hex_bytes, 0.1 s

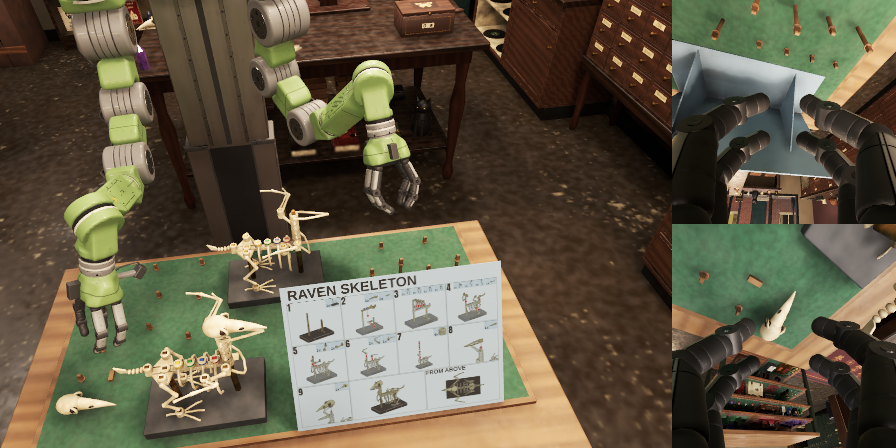R -492 798 551, -19 93 -32, 71 -9 -70, 45, tips 19 -31 147, 18 31 147, -18 31 147, -18 -31 147. L 99 696 797, 18 88 -44, 93 0 38, 24, tips 18 20 146, 18 -20 147, -18 -20 146, -18 20 147. Base. Camera 979, -3 69 73, 100 4 0

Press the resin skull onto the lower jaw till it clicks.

7687CA9098237EA888A34800800800800800800800800800800800800800800800800800800CE6800800800800800800800800800800800800800800800
